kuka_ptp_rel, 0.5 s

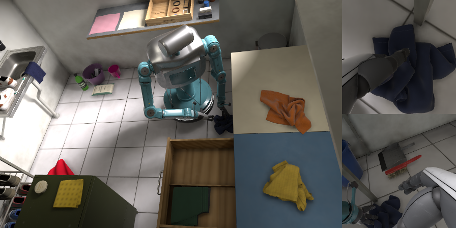R joints 60 20 -95 88 49 -26 60, 343 86 371, -62 47 -63, 76 54 -36, 96, tips 15 -12 123, 21 103 125, 4 106 126. L joints 28 9 -80 17 73 8 152, 277 214 110, 63 -45 -63, 53 -35 77, 21, tips 69 -88 87, 31 -120 116, 6 -128 122. Torso joints 4. Base. Camera 1558 -125 2121, -61 -3 -79, 26 94 -24

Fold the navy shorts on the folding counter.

L: GRIP(26.5)
L: SET_thumb({thumb_x -8.4, thumb_y -13.5, thumb_z -10.0})
L: SET_index({index_x -3.1, index_y -19.7, index_z -14.7})
L: SET_middle({middle_x -1.1, middle_y -17.9, middle_z -12.9})
